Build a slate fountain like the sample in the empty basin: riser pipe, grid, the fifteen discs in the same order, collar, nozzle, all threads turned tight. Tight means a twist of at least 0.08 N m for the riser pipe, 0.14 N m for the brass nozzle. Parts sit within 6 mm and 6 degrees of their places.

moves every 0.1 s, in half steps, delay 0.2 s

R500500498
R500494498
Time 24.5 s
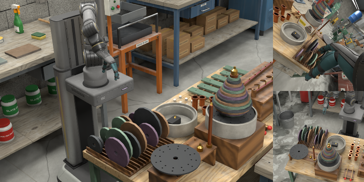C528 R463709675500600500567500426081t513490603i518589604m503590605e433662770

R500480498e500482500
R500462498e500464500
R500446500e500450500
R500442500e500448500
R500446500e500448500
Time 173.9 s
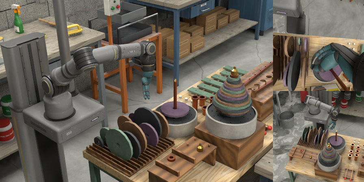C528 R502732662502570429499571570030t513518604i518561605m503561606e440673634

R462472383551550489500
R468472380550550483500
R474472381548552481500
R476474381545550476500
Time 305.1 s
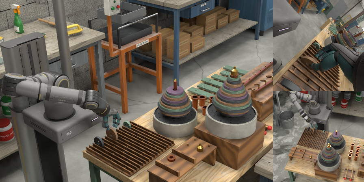C528 R463757637500600500568500573023t513521605i518557605m503557605e372689613

Rt500504500i500494500m500495500
Rt500505500i500494500m500495500
Rt500505500i500494500m500495500
Rt500500499i500499500m500495500
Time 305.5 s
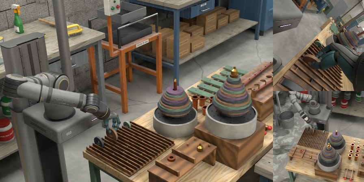C528 R463760637500600500568500573012t513526605i518550606m503551605e373689612

Rt500505498i500496498m500499499
Rt501512496i499492496m500498498
Rt502519493i499488495m500497497
Rt502520493i499487495m500495498
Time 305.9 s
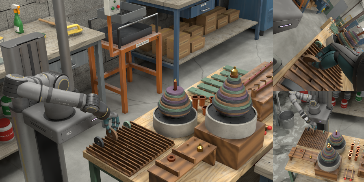C528 R463760637500600500568500573008t513526605i518547606m503547606e373689613

hold
R500496500
R500480500
R504462500500498500500
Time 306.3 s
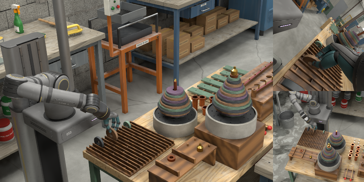C528 R463760637500600500568500573006t513529604i518547606m503548605e373689612

R519448508493490507500
R538442518484480514500
R561436530471468523500
R576432540461460526500e646432503
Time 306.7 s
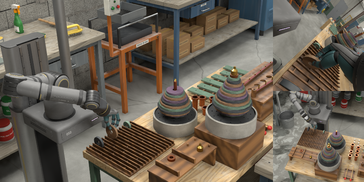C528 R464755638499600499567501574006t513529604i518547606m503548605e374687613

R584430547455456526500e661432523
R585430551453454523500
R585430551450454521500
R583430551448454519500
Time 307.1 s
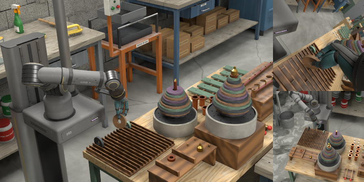C528 R475744643487596477547527584006t512529604i518547606m503548605e397676613

R583430551446454515500
R581432551447452511500m501494497
R579434550447452505500
R577438548445452502500
